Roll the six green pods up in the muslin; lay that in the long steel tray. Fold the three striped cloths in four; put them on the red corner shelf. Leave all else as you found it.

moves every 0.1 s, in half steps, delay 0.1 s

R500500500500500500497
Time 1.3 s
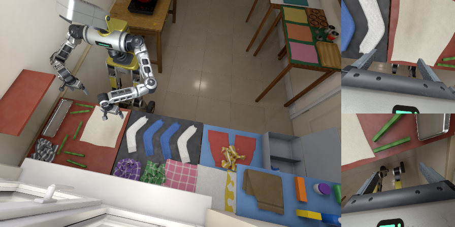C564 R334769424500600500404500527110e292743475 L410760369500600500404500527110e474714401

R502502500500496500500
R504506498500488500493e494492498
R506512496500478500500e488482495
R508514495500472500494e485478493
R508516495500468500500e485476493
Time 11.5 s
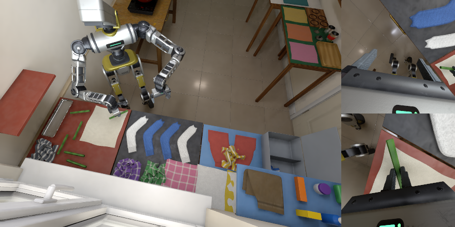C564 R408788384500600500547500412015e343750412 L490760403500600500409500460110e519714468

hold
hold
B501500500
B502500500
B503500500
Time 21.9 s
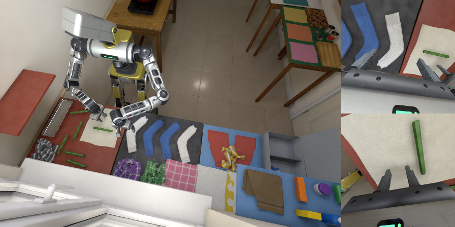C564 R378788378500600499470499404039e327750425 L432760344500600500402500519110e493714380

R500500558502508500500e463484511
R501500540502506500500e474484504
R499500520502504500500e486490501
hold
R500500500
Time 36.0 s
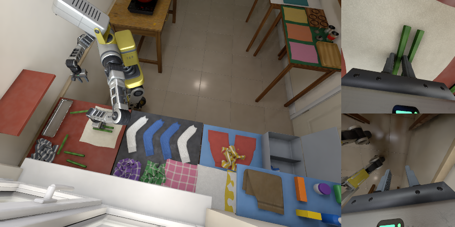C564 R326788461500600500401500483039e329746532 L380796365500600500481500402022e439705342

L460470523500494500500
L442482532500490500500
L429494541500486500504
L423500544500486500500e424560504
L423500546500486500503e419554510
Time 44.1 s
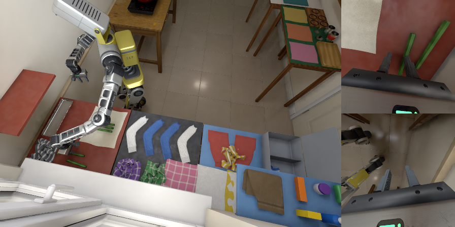C564 R326788461500600500401500483039e329746532 L340791316501600501480501402035e403720345

L493532488
L500528496
L500518498
L500510500
hold
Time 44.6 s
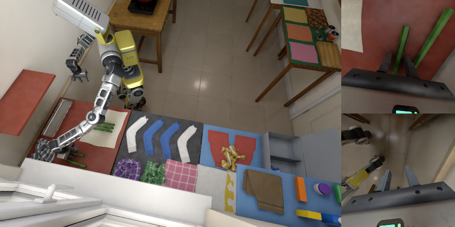C564 R326788461500600500401500483039e329746532 L337797311500600500480500402035e395723349

hold
L502500500500500500494
hold
hold
L500500500500500500494
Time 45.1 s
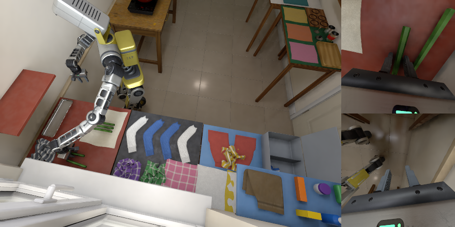C564 R326788461500600500401500483039e329746532 L337798312500600500480500402029e396724349

hold
L500500498500500500494
hold
L498500500500500500494
hold
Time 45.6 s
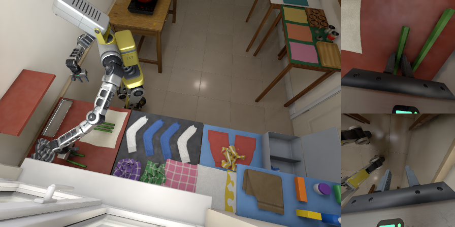C564 R326788461500600500401500483039e329746532 L337798311500600500480500402017e396724349

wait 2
L500498500500500500495
L500498500500500500504
L500500500
hold
L502498500
L502486502
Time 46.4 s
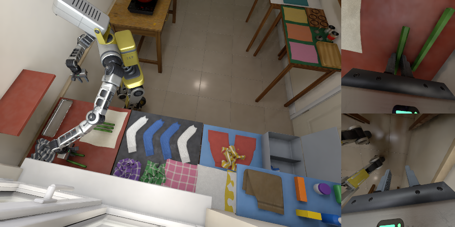C564 R326788461500600500401500483039e329746532 L337798311500600500480500402015e395723349

L506474506
L513462513
L524458526
L539472545
L555490562
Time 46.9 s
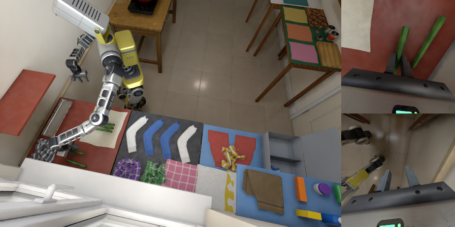C564 R326788461500600500401500483039e329746532 L340790315500600499480499402015e404720345

L559500570502498500500
L559500570
L561500570
L561500570
L559500572
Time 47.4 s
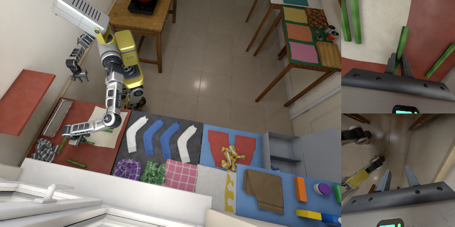C564 R326788461500600500401500483039e329746532 L356789333500600499481499402015e425714342

L559500572
L559500570
L559502568
L555506562
L546510553
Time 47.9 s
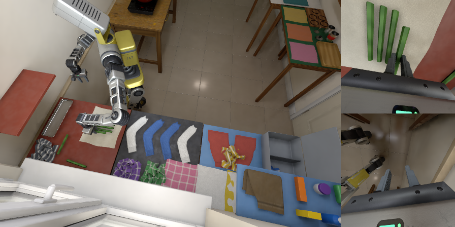C564 R326788461500600500401500483039e329746532 L373789352500600499481499402015e438704342

L526516532
L511522513
L500520502
L500514500500500500510
L500506500500500500508
